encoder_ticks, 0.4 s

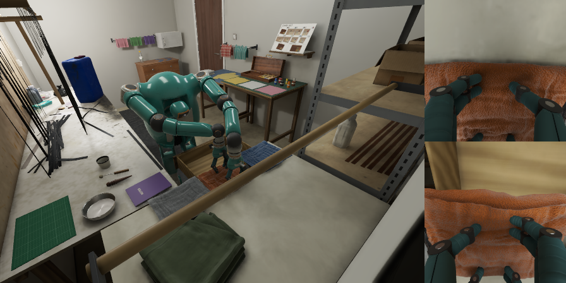R joints 86 6 -72 52 -107 81 137, 514 90 845, 9 0 -100, -26 96 -2, 47, tips 0 -32 146, 12 32 147, -12 31 147. L joints 88 19 -83 31 -89 73 -52, 634 113 848, 9 2 -100, 14 -99 -1, 45, tips 0 32 146, 12 -31 147, -12 -30 147. Torso joints 486. Base. Camera 1227 -296 1554, -76 36 -54, 46 89 -5
3025,2119,1226,2639,827,2971,3610,47,0,-32,146,12,32,147,-12,31,147,3048,2265,1105,2400,1034,2883,1454,45,0,32,146,12,-31,147,-12,-30,147,486,0,0,2048

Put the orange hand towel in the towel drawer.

3020,2112,1222,2623,823,2961,3601,46,0,-32,146,12,32,147,-12,31,147,3043,2246,1105,2362,1035,2876,1435,45,0,31,146,12,-31,147,-12,-30,147,486,0,0,2048
